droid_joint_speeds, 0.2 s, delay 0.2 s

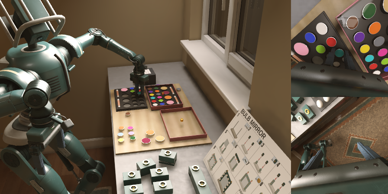R joints 25 100 -5 111 -73 105 -159, 321 -451 319, 0 0 -100, 0 -100 0, 110. L joints 52 88 -77 98 -95 67 -105, 348 509 40, -1 1 -100, 90 -44 -1, 28. Torso joints 371. Base. Camera 754 -1053 878, -20 86 -48, 98 21 -3

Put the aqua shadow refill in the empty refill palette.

[0.00, 0.00, 0.00, 0.00, 0.00, 0.00, 0.00, 0.00, 0.00, 0.00, 0.00, 0.00, 0.00, 0.00, 0.00, 0.77, 0.000, 0.000, 0.000, 0.00]
